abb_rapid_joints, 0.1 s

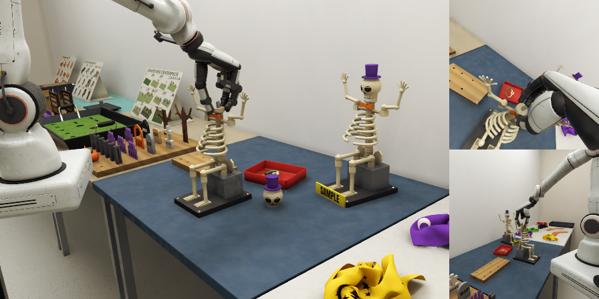R joints -2 -2 122 21 34 -55, 573 90 287, -1 0 -100, 90 44 -1, 29, tips 21 41 177, 34 92 178, 9 92 178, -14 61 79, -31 59 72. Torso joints 552. Camera 414 -1126 542, 13 94 -30, 98 -16 -7
MoveAbsJ [-1.8,-2.0,121.5,20.8,34.3,-54.9], vmax, fine, tool0;
g_MoveTo 29.2;
Set_thumb [21.3,41.3,176.7];
Set_index [33.6,91.7,177.7];
Set_middle [9.0,91.9,177.7];
Set_ring [-14.2,60.8,79.3];
Set_little [-31.0,59.1,72.1];
Set_torso [552.4];

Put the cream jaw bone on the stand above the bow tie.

MoveAbsJ [-1.9,-1.9,121.4,20.7,34.4,-54.7], vmax, fine, tool0;
g_MoveTo 31.1;
Set_thumb [21.3,39.9,176.6];
Set_index [33.5,92.6,177.6];
Set_middle [9.0,92.7,177.3];
Set_ring [-14.6,60.4,79.6];
Set_little [-30.4,58.9,72.5];
